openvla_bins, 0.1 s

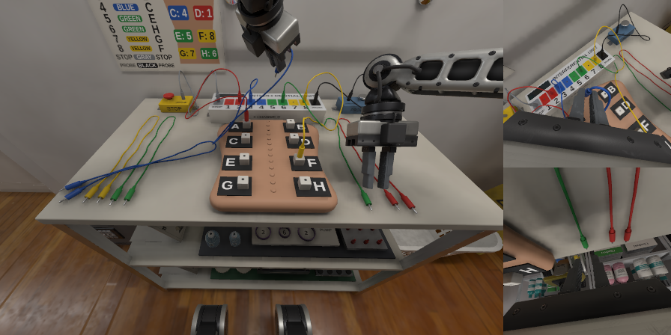R 253 30 374, -2 99 10, 100 2 -1, 20. L 59 -237 412, 32 11 94, 63 72 -30, 11. Base. Head 0 46. Camera 345, 0 -70 -72

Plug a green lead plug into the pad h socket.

128 128 128 128 128 128 46 137 137 137 119 129 109 0 128 128 128 128 128
